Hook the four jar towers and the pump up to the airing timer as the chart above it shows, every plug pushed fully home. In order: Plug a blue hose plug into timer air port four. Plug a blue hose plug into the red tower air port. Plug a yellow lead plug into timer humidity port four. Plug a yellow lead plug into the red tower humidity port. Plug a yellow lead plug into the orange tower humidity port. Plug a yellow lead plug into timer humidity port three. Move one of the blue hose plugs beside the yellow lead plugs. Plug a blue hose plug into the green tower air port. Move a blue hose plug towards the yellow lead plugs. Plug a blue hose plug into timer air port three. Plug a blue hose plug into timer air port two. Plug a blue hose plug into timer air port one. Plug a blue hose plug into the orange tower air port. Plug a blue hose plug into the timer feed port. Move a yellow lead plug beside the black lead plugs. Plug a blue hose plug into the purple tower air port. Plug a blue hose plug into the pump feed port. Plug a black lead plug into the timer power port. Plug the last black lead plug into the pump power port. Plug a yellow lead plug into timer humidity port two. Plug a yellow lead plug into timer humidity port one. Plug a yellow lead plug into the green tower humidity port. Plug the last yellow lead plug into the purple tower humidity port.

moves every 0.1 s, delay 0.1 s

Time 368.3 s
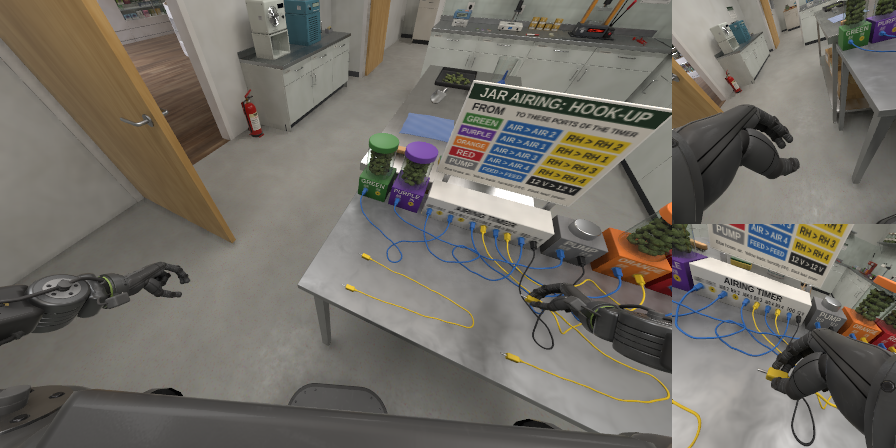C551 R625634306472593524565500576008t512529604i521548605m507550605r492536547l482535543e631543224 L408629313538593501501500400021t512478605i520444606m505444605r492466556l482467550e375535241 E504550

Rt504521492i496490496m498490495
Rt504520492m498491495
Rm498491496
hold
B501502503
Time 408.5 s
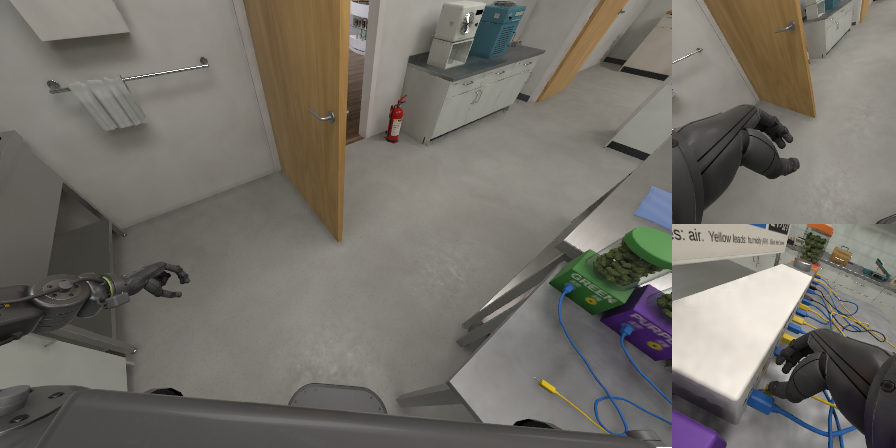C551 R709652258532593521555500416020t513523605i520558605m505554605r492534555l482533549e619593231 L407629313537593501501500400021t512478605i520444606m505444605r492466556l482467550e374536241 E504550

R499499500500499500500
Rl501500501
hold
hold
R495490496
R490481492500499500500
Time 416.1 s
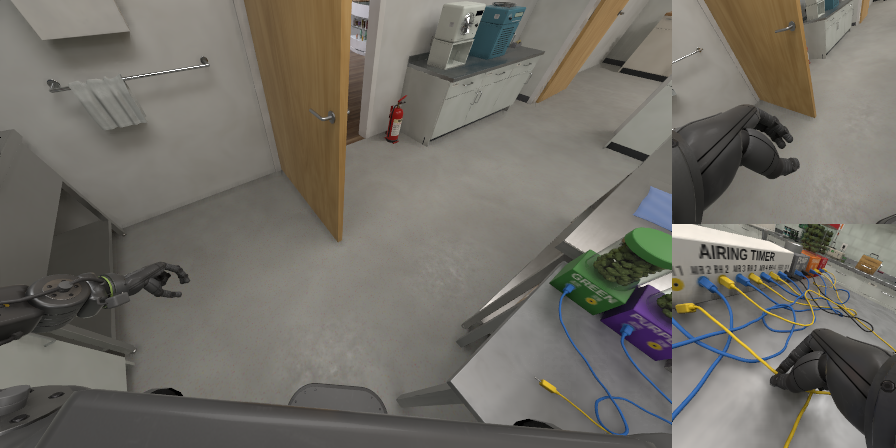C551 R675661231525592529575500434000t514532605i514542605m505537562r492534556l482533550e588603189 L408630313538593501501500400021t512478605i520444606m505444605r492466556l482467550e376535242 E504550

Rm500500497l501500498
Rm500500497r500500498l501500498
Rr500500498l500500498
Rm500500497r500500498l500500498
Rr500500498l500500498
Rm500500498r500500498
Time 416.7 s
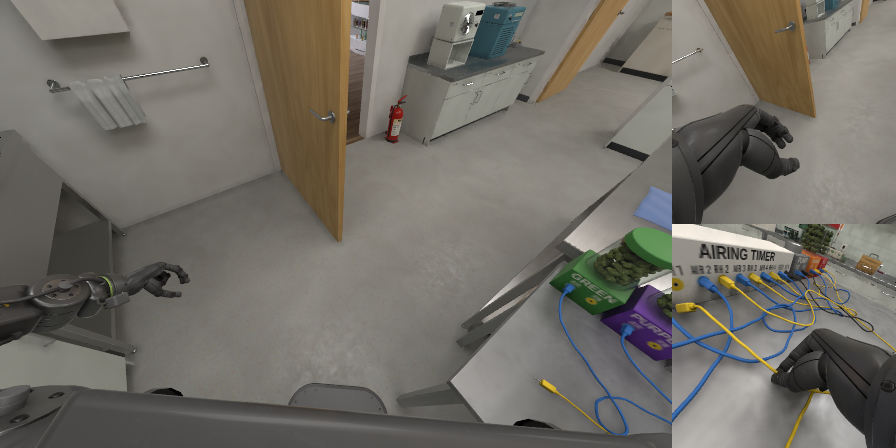C551 R675661231525592529575500434000t514534605i514542605m505537556r492533551l482533546e588603189 L408629313538593501501500400021t512478605i520444606m505444605r492466556l482467550e375535241 E504550

Rm500500498r500500498l500501498
Rm500500498r500501498
hold
Rm500501498r500501499l500501499
Rr500501499
R502503499e486519513
Re473536529
Rr499501499e463549545
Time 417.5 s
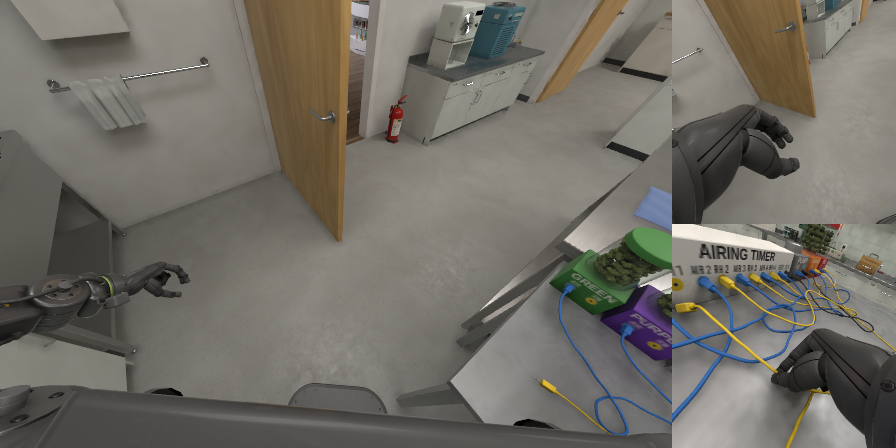C551 R675661231525592529575500434000t514534605i514542605m505538552r492535548l482535543e587604189 L408629313538593501501500400021t512478605i520444606m505444605r492466556l482467550e375535242 E504550

Re463550558
Rt503530484e466546567
Re472538575
Re478530580
Re485521584
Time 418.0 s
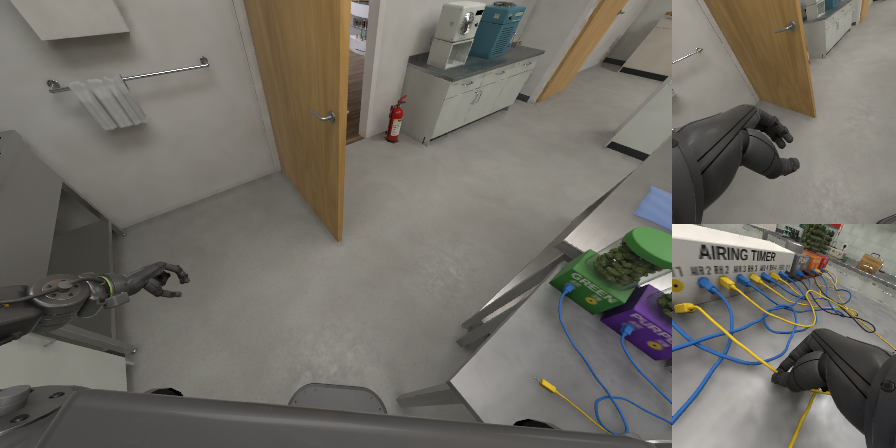C551 R675661231525592529576501435000t514534605i514542605m505538552r491536547l482535543e574622210 L408629313538593501501500400021t512478605i520444606m505444605r492466556l482467550e375535241 E504550

Re492512587
Re500503587
Re507494587
Re514485584
Re521476581
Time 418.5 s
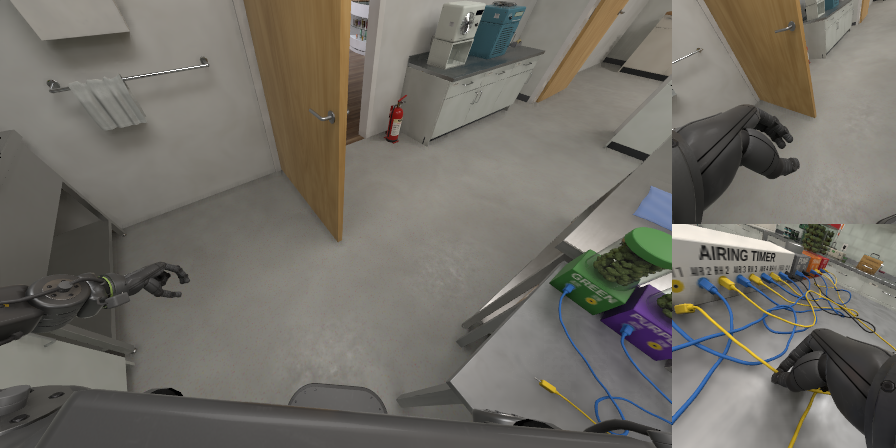C551 R675661230525592530576500435000t514535605i514542605m505538552r491536547l482535543e572627242 L408629313538593501501500400021t512478605i520444606m505444605r492466556l482467550e375535241 E504550

Re528467575
Re534460569
Re539453560
R499502500e542448551
R500496501e535454538
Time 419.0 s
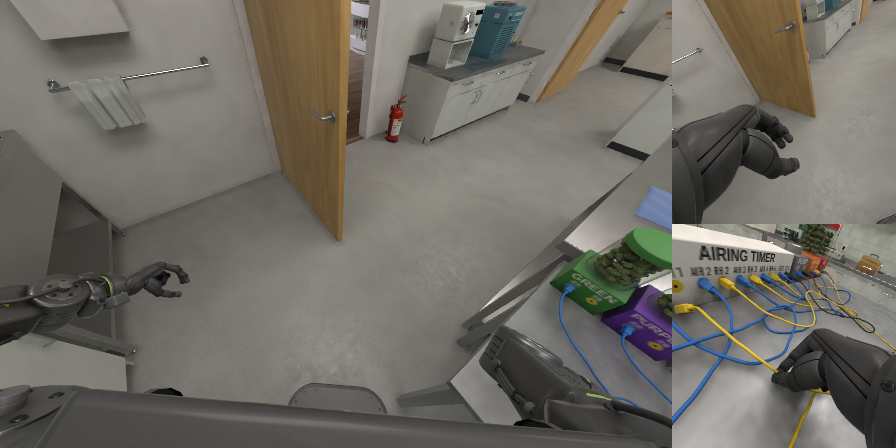C551 R675661230526592529575500434000t514535605i514542605m505538552r491536547l482535543e583615270 L408629313538593501501500400021t512478605i520444606m505444605r492466556l482467550e375535241 E504550

R501488502e525465525
R503479502
R504473502t502525488i505478488
R506470504t500516494i502486494r500501499l500500499
R507469505t500515494i502487494
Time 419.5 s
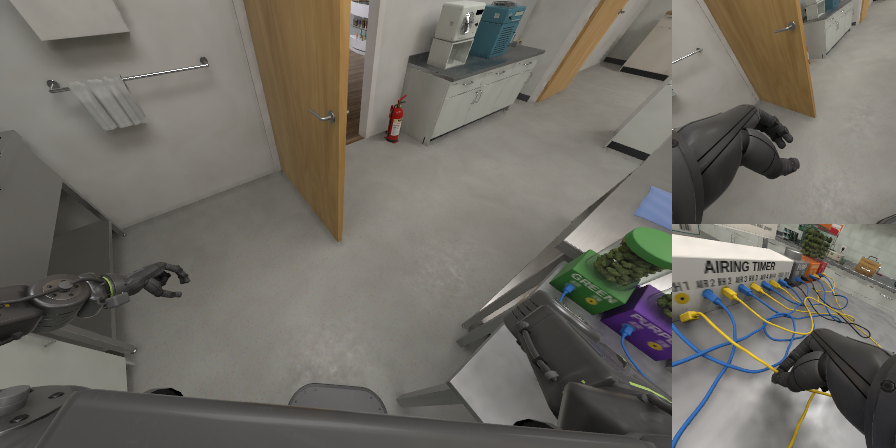C551 R676655231525593529575500434000t514535605i514542605m505538552r491536547l482535543e592601281 L408629313538593501501500400021t512478605i520444606m505444605r492466556l482467550e375536241 E504550

R509467506
R511466507i500486494
R512465508
R513464510
R513463510
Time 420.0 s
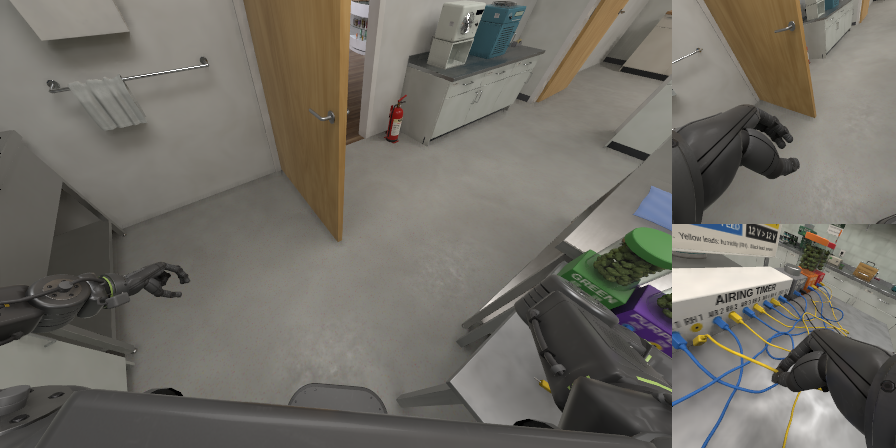C551 R679644234525593528575500434000t514535605i515543605m505538552r491536546l481535542e596595285 L408629313538593501501500400021t512478605i520444606m505444605r492466556l482467550e375536241 E504550

R514463510
R513463510
R512462510
R511461509
R510461508
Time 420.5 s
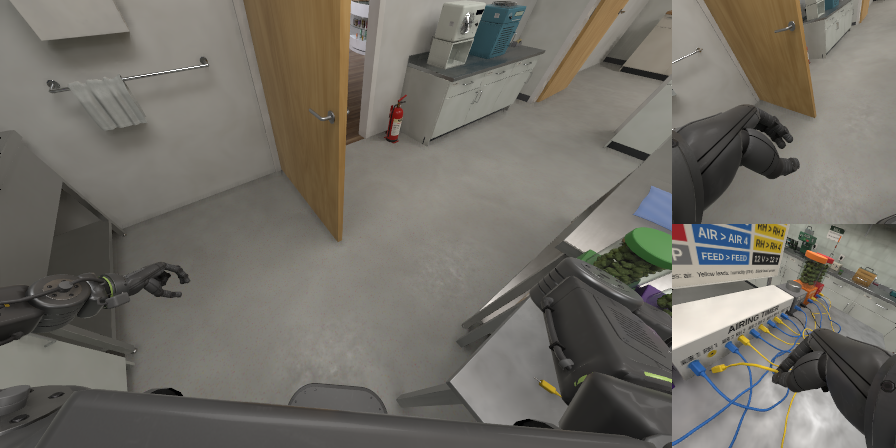C551 R685628239525593528575500434000t513535605i514543605m505538552r491536546l481535542e599586289 L408629313538593501501500400021t512478605i520444606m505444605r492466556l482467550e375536241 E504550

R508461507500499500500t501516494i503485494
R506461507500498500500t501515494i503486494
R503460506500497500500
R500459505500495500500t501516494i503486494
R497461505501494500500t501518494i503485494
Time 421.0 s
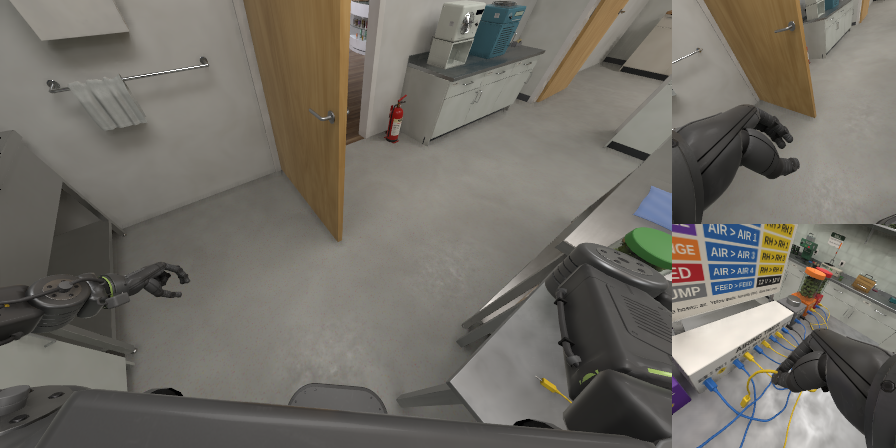C551 R687612242524593529577500436000t513534605i514542605m505538552r491536546l481535542e601579291 L408629313538593501501500400021t512478605i520444606m505444605r492466556l482467550e375535241 E504550

R496463504501494500500
R496473503501495499500
R498484501
hold
hold
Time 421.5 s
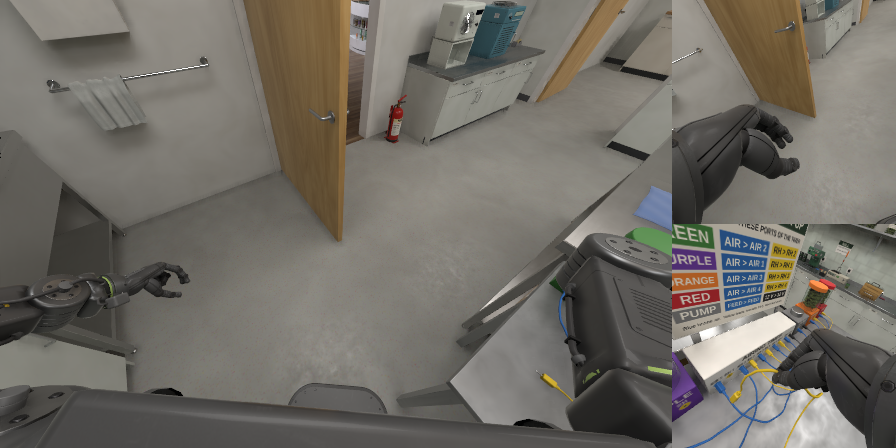C551 R686601244523592531581500441000t513535605i514543606m505538552r491536546l481535542e603574292 L408629313538593501501500400021t512478605i520444606m505444605r492466556l482467550e375535241 E504550

hold
hold
hold
hold
hold
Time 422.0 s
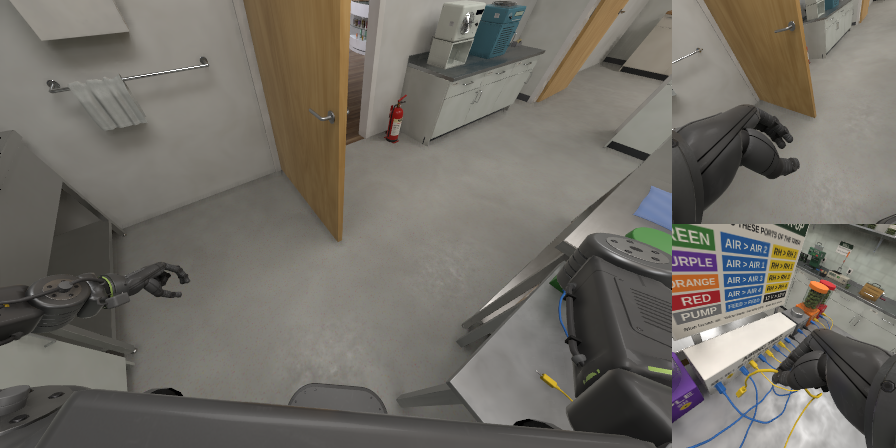C551 R686600244523592531581500441000t513535605i514543606m505538552r491536546l481535542e603574292 L408629313538593501501500400021t512478605i520444606m505444605r492466556l482467550e375535241 E504550

hold
hold
hold
hold
hold
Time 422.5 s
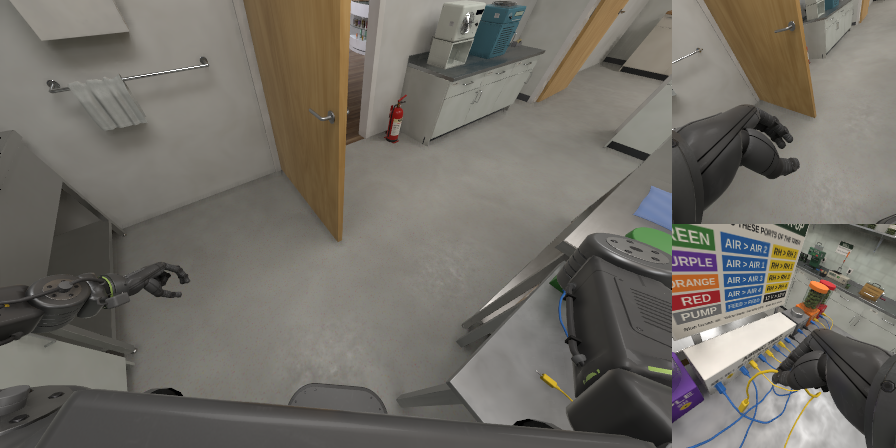C551 R686600244523592531581500441000t513535605i514543606m505538552r491536546l481535542e603574292 L408629313538593501501500400021t512478605i520444606m505444605r492466556l482467550e375535241 E504550

hold
hold
hold
hold
hold
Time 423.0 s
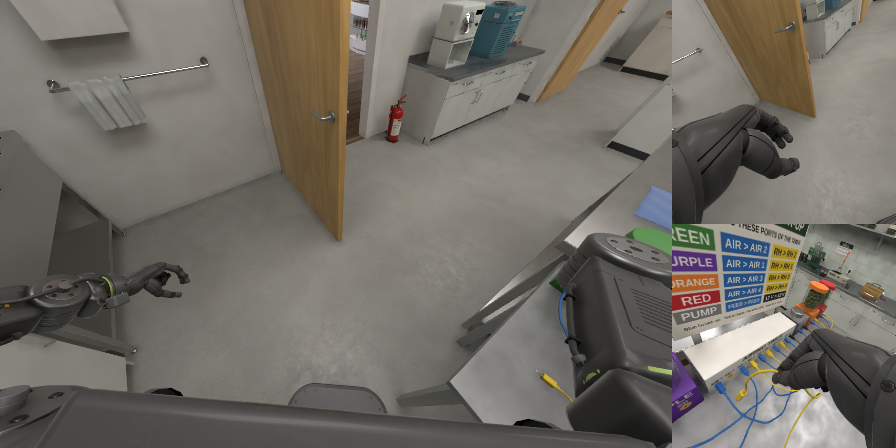C551 R686600244523592531581500441000t513535605i514543606m505538552r491536546l481535542e603574292 L408629313538593501501500400021t512478605i520444606m505444605r492466556l482467550e375535241 E504550

hold
hold
hold
hold
hold
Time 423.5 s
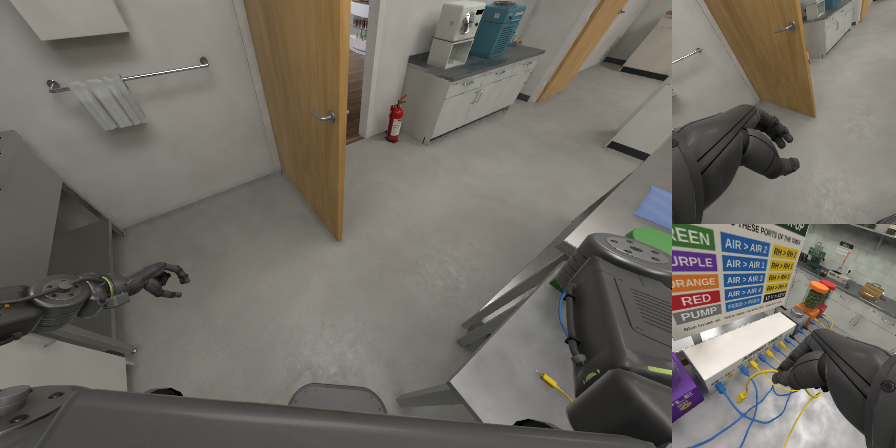C551 R686600244523592531581500441000t513535605i514543606m505538552r491536546l481535542e603574292 L408629313538593501501500400021t512478605i520444606m505444605r492466556l482467550e375535241 E504550

hold
hold
hold
hold
hold
